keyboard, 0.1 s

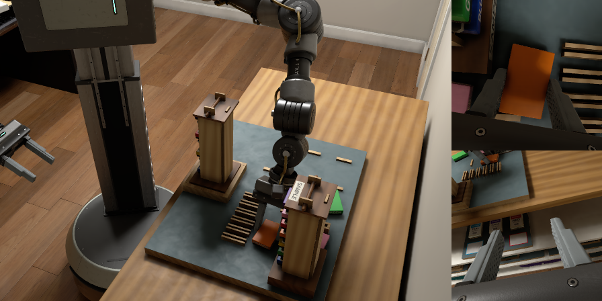R -430 745 830, 81 48 -33, -38 0 -93, 56. L 103 893 768, -22 90 -37, -87 0 50, 47. Base. Camera 1756, 0 64 77, 100 0 0

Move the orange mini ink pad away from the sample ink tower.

L> r5 x7
